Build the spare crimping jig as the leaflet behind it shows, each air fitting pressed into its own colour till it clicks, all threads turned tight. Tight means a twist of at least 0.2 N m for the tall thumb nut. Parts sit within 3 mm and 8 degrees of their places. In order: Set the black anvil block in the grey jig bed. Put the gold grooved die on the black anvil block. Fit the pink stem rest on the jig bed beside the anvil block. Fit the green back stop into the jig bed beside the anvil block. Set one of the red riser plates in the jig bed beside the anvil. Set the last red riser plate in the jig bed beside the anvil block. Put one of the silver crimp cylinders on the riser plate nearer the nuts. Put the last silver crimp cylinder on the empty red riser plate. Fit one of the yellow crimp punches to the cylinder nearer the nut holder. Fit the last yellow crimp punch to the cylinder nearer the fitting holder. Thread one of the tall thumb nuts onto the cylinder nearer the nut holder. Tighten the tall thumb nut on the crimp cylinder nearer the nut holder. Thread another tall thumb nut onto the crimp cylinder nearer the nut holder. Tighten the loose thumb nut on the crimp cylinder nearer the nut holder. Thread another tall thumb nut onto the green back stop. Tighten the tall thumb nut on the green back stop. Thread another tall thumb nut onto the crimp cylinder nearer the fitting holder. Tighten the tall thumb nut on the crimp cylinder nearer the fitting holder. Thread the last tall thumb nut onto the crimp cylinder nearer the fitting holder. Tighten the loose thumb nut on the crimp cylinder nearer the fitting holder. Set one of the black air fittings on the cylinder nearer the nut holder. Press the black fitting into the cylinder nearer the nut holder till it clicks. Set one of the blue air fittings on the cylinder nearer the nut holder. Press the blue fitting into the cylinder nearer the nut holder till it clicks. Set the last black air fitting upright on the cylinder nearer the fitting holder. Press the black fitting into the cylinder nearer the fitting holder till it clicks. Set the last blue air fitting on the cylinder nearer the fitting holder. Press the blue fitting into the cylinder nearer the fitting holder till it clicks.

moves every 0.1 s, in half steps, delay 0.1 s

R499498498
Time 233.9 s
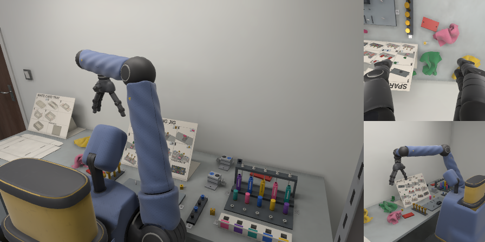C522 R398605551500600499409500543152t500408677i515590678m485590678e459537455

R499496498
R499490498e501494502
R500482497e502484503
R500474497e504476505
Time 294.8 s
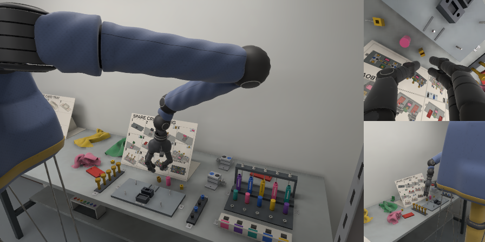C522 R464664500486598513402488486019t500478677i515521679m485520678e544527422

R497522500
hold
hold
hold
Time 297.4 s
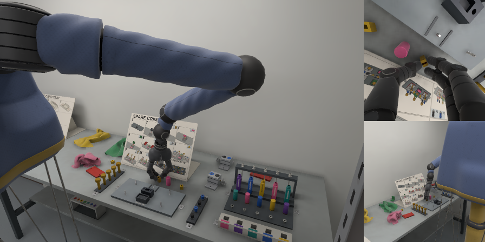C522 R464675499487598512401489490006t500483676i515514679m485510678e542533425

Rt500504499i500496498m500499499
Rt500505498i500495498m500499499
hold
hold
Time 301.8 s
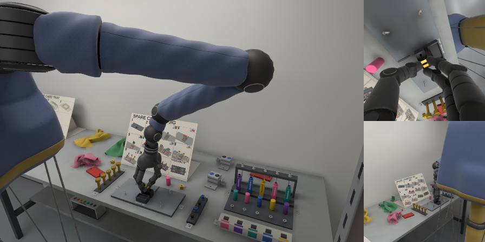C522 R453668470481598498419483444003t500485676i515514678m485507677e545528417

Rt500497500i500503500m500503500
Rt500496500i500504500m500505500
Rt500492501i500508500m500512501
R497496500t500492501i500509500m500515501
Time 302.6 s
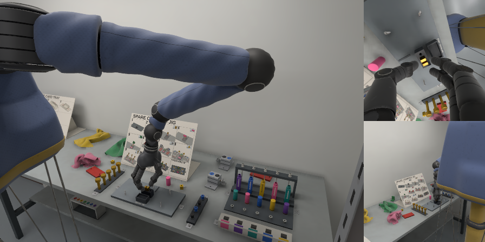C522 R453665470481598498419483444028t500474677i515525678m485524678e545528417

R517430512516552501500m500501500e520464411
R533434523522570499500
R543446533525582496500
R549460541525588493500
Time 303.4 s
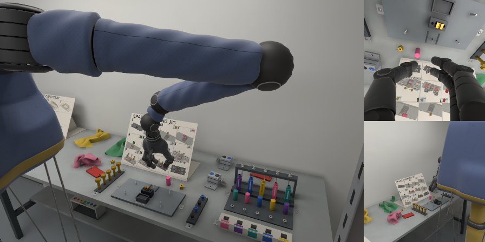C522 R469649484508594534406495535030t500473677i515526678m485525678e549522399

R513538517510552487500
R505542509507546487500
R500542507506538488500
R498542507504528489500
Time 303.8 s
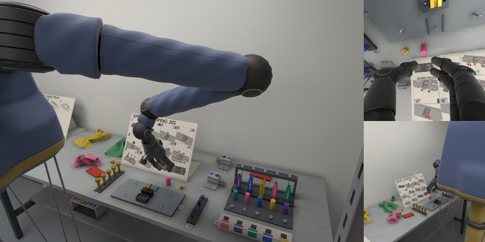C522 R474656488529590534425499567030t500473676i515526678m485525678e544532417

R495536504502518493500
R494520499
hold
R496498498499502498500
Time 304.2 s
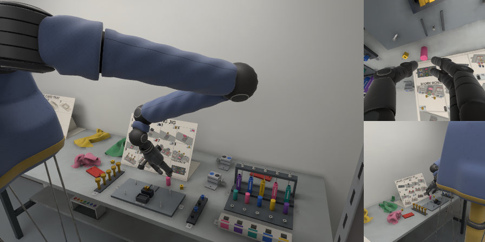C522 R474663488535588532433500574030t500473677i515526678m485525678e539539429

hold
R496496501499500498500
hold
hold
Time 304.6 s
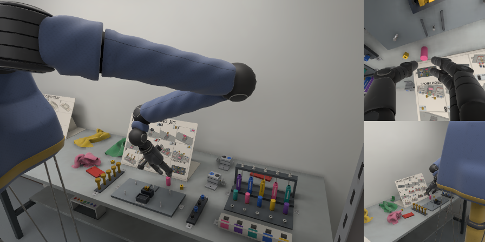C522 R474663488536588531434501575030t500473676i515526678m485525678e538540431

R496498498
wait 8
R494496499
hold
R496496498
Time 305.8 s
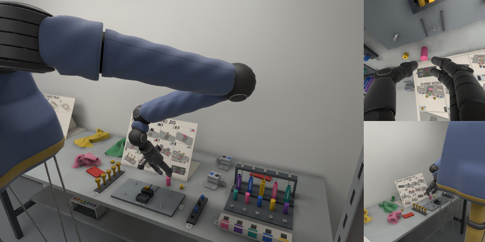C522 R474663488536588531434501575030t500473676i515526678m485525678e538540432

hold
R496496498
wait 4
R496510498e502498493
R498526497499500498500e501508492
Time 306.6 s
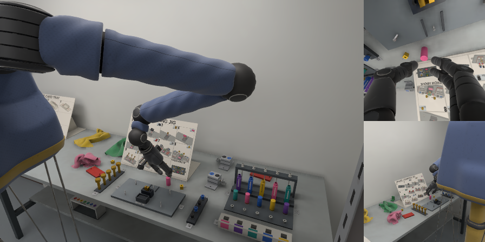C522 R474663488536588531434501575030t500473676i515526678m485525678e538540432

R497534500
R497534500
R496528498
R496520498
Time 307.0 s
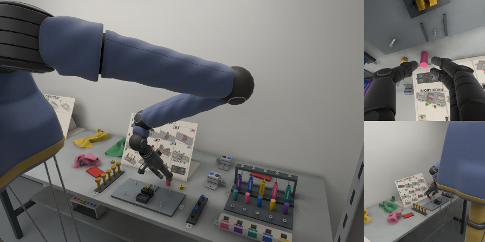C522 R474670488537588530434502575030t500473676i515526678m485525678e537543432

R496508498
R496500498
hold
hold
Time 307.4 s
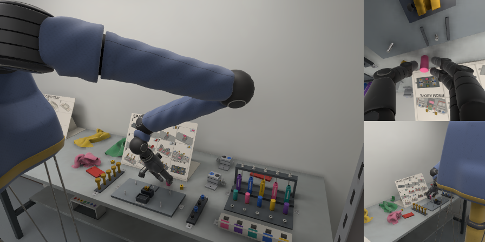C522 R474673488537588531434502575030t500473676i515526678m485525678e537545430

Rt500505500i500494500m500496500
hold
Rt500505500m500496500
Rt500505500i500494499m500496500
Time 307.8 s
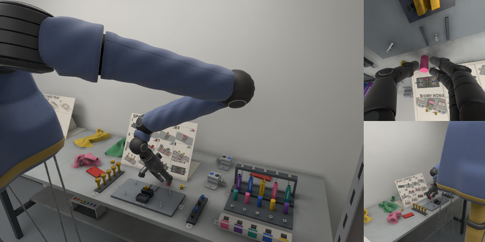C522 R474673488536588531433501575022t500477676i515521678m485522678e537545430

Rt500505500i500494499m500496500
Rt500505500i500494500m500496500
Rt500499500i500495500m500501500
Rt500499500i500496500
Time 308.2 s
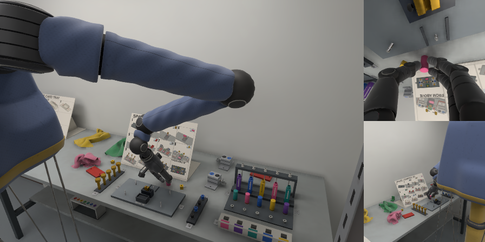C522 R474673488536588531433501575014t500481677i515515678m485520678e537545430

Ri500495500
Ri500495500
Ri500495500
Rt500503499i500499499m500498499
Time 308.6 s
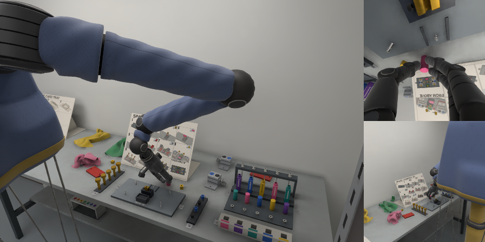C522 R474673488536588531433501575013t500480677i515510678m485522678e537545430

Rt500506498i500498499m500496499
Rt500507498i500498499m500494499
Rt500505498i500499499m500495499
Rt500504499
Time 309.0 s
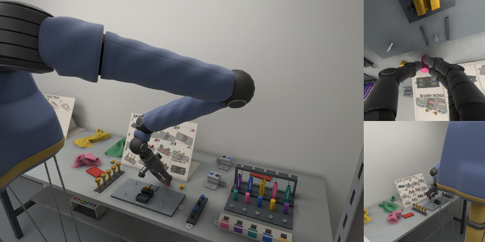C522 R474673488536588531433501575009t500483676i515507677m485521678e537545430

Ri500499500m500494498
Ri500499500
hold
Rt500504498
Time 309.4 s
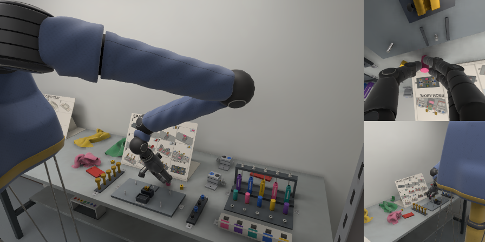C522 R474673488536588531433501575008t500483676i515506677m485521678e537545430

Rt500505498m500494498
hold
hold
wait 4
R496474498498502504500
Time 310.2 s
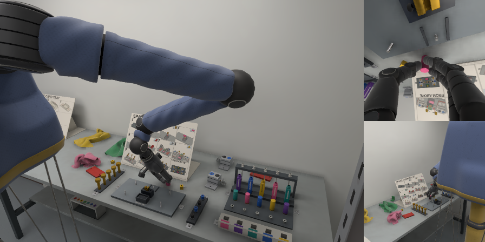C522 R474673488536588531433501575008t500483676i515506677m485521678e537545430

R495450494497506510500
R490438480491516527500e536444442
R486438463485524547500e546428396
R483444455488528557500e548424362
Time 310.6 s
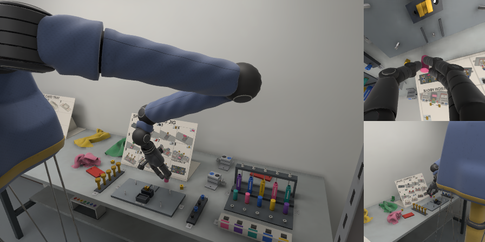C522 R473664485526593524440496580008t500483676i515506677m485521678e540539425

R481454452492528559500e540436345
R482460453495528559500
R482464453498528560500
R479472453504528560500
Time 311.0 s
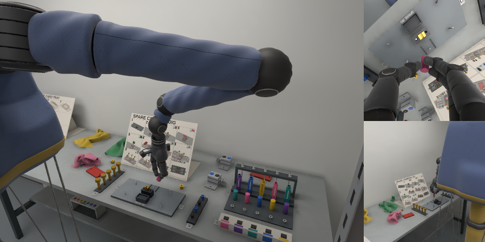C522 R468655475491598517462481591008t500483676i515506677m485521678e549526398

R474484450509530564500
R470498448513532566500
R464516447518532567500
R461530449523532563500
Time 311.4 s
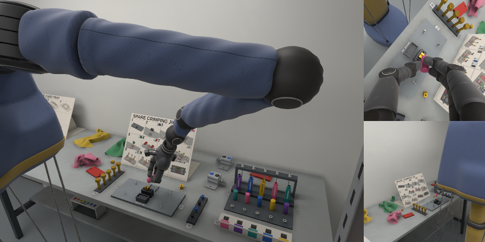C522 R461652465454585528495467594008t500483676i515506677m485521678e548522365

R462542451526530556500
R467548457524526547500e489528476
R480548470518516529500
R490542487511508514500
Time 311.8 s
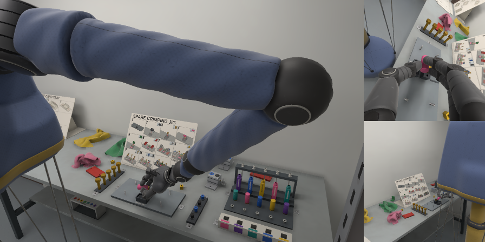C522 R454660456435558549527457586008t500483676i515506677m485521678e545525351

R494526495
hold
hold
hold
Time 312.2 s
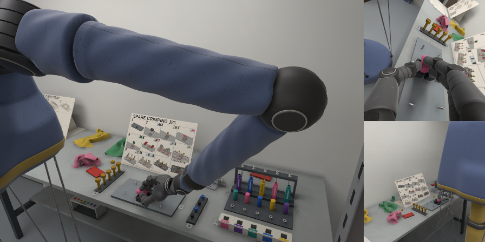C522 R453665456434554552531456584008t500483676i515506677m485521678e544530353

hold
Rt500504499m500493498
R500500500
R500500500
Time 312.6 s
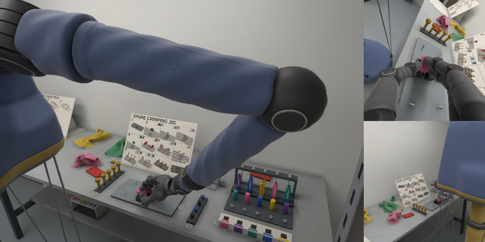C522 R453665456434554552531456584008t500483676i515506677m485521678e544530353

hold
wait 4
R498500501500498503500
R498502501499496506500
R498504501
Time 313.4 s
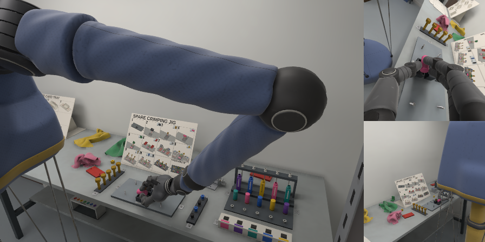C522 R453665456434554552531456584008t500482676i515506677m485520678e544530354

R497506500
R497508500
R497508500
R497506500
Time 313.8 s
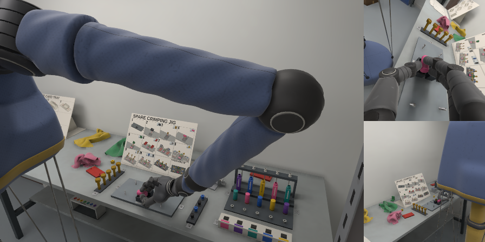C522 R453667456432552551530457585008t500483676i515506677m485520678e545531355

R497504500
R496502498
R494502499
hold
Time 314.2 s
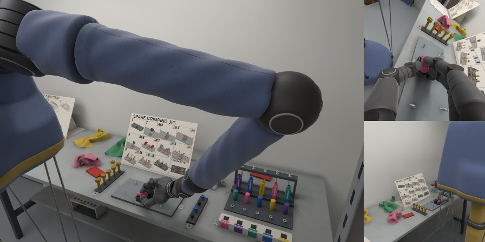C522 R453668456432553551530457585008t500483676i515506677m485520678e545532356

R496500501
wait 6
R494498499
hold
hold
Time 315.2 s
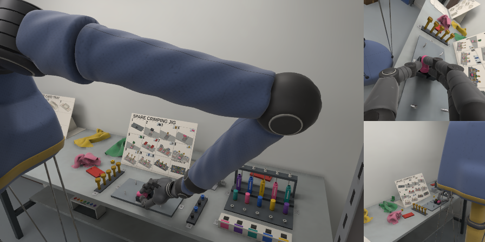C522 R453669456432553551530457585008t500483676i515506677m485520678e545533356

Rt500503499m500495498
Rt500501500m500498500
Rt500499500i500501500m500501500
Rt500498500i500503500m500502500
Rt500496500i500504500m500503500
Rt500495500i500505500m500504500
Ri500512501m500506500
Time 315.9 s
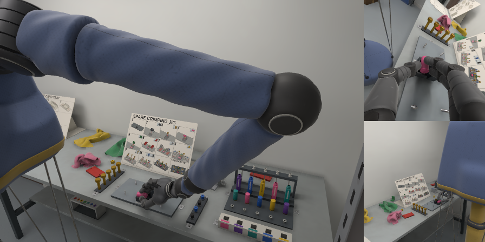C522 R453669456432553551530457585012t500480677i515508677m485522678e545533357

Ri500512501m500506500
Rm500506500
Ri500505501
hold
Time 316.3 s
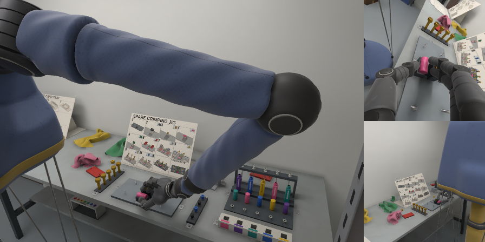C522 R452669456432553551530457585024t500477677i515520677m485526677e545533357

Rm500504501
R499496498
Rm500504502
R497496500m500501501
Rm500498500
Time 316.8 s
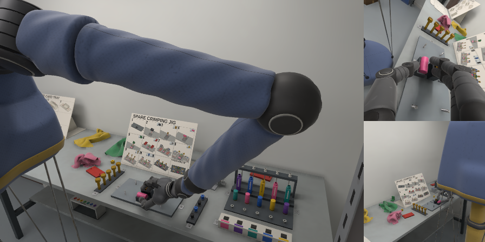C522 R453669456432553551530457585027t500477677i515521678m485530678e545533356

R497496500m500497500
R497488500m500497500
R497478500
R497470500
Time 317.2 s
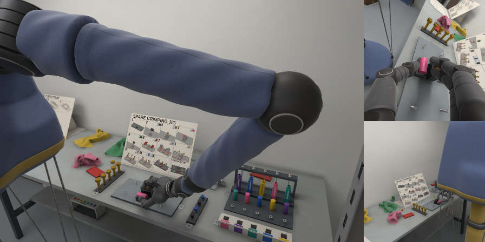C522 R453667456432553551530457585025t500477677i515521678m485527678e545532356

R499470498m500498500
R497478500m500496500
hold
hold
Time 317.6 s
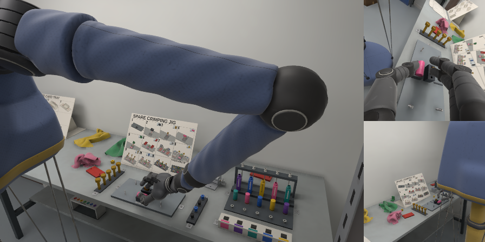C522 R452663456432553551530457585024t500477677i515521678m485524678e544529353

hold
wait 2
R497478512499496498500t500503499i500498499m500497499
R494458532496490495500t500511496i500492497m500492497
R492444565491480489500t500505499i500496499m500496499
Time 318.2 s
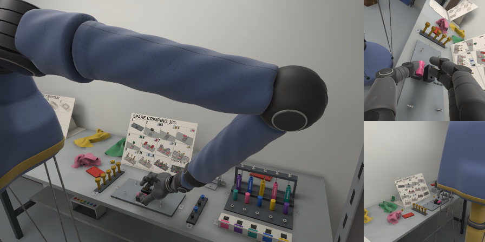C522 R452662457432553550529457585022t500477677i515521678m485522678e545529353

R487438591487470483500t500511496i500491497m500491497
R487432611486466478500t500495502i500503502m500503502
R486430617487464477500t500495502m500503502
R485430615489462476500m500505502
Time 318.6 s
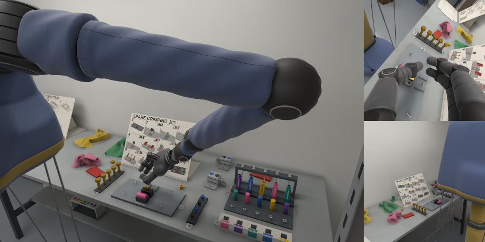C522 R451650474430563534509461592006t500486674i515514676m485515676e547527366

R482428615490462475500e508478668
R481428613492464473500e498468681
R481430610492464473500e488456678
R483432609495464474500e477450680
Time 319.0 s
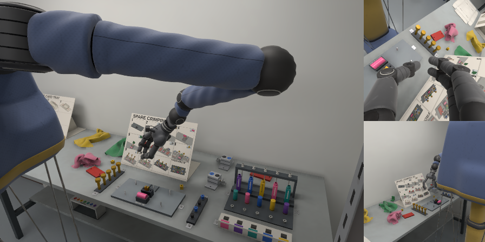C522 R448637496436576512479468592017t500479676i515519678m485519678e549524399

R483434609495464474500
R482434607498464474500
R483432612499464473500
R483434612502462473500e432422664
